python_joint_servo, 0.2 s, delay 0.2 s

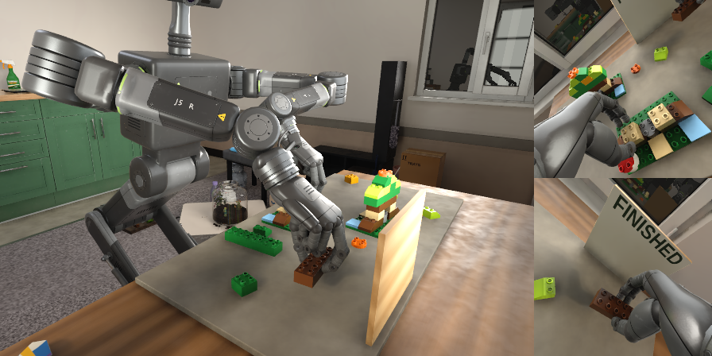R joints 112 43 -119 85 73 -42 48, 649 -249 819, 1 0 -100, 100 10 1, 26, tips 15 27 124, 24 68 125, 7 68 125, -10 42 56, -22 41 51. L joints 97 25 -99 120 47 -89 100, 458 30 811, 0 0 -100, -100 -3 0, 32, tips 15 -23 124, 24 -69 125, 6 -69 125, -10 -42 56, -22 -42 51. Torso joints 188. Base. Camera 880 -691 1117, -57 76 -31, 80 60 1
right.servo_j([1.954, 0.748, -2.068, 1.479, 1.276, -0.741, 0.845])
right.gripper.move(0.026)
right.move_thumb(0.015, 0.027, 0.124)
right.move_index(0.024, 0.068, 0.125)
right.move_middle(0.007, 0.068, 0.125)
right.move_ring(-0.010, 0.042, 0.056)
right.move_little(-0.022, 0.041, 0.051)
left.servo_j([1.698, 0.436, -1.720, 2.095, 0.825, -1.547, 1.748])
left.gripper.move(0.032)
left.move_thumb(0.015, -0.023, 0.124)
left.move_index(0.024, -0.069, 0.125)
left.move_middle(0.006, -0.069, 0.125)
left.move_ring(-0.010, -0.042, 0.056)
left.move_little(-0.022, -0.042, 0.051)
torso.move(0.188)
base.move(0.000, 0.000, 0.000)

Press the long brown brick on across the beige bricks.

right.servo_j([2.010, 0.705, -2.043, 1.779, 1.086, -0.923, 1.221])
right.gripper.move(0.011)
right.move_thumb(0.019, 0.059, 0.111)
right.move_index(0.022, 0.051, 0.120)
right.move_middle(0.006, 0.052, 0.119)
right.move_ring(-0.011, 0.042, 0.057)
left.servo_j([1.754, 0.723, -1.701, 2.243, 0.866, -1.416, 1.535])
left.gripper.move(0.041)
left.move_thumb(0.015, -0.019, 0.124)
left.move_index(0.024, -0.075, 0.125)
left.move_middle(0.006, -0.075, 0.125)
left.move_ring(-0.010, -0.041, 0.063)
left.move_little(-0.022, -0.039, 0.056)
